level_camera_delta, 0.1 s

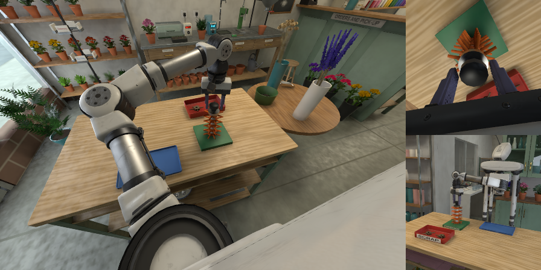R 50 361 490, -1 100 0, -100 -1 5, 52. Base. Camera 559, 0 75 66, 100 0 0

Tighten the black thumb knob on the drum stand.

R500500500501444500500
